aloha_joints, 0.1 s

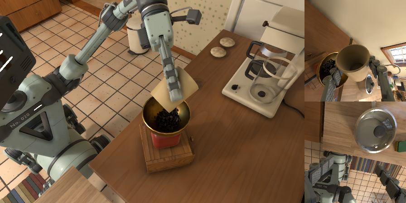R joints 163 25 -137 71 -32 110 -152, 467 -215 1115, 0 0 -100, 0 -100 0, 116. L joints -28 135 65 69 -47 67 -113, 634 228 1217, 69 -50 -53, 29 -49 82, 63. Torso joints 163. Camera 765 -1 1537, -39 46 -80, 78 63 -2
[-0.496, 2.357, 1.140, 1.202, -0.819, 1.176, -1.976, 0.54, 2.847, 0.440, -2.392, 1.231, -0.559, 1.928, -2.655, 1.00, 0.163]

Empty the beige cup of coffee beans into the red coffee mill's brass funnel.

[-0.509, 2.393, 1.121, 1.064, -0.865, 1.250, -2.170, 0.42, 2.847, 0.441, -2.392, 1.231, -0.559, 1.928, -2.654, 1.00, 0.163]
